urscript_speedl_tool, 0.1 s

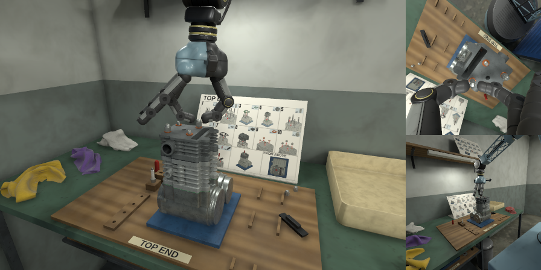R -13 158 520, -7 100 -1, -98 -7 -17, 14, tips 0 -20 158, 30 125 157, 0 17 160, -30 124 157. Base. Camera 442, 0 35 94, 100 1 0

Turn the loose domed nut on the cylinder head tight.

speedl(in_tool([-0.001, 0.000, -0.009, 0.00, 0.00, 0.00]), a=5)
rq_move(241)
set_thumb([0.000, 0.040, -0.002])
set_index([0.000, 0.000, 0.000])
set_middle([0.000, -0.046, 0.000])
set_ring([0.000, 0.000, 0.000])
set_base([0.000, 0.000, 0.00])
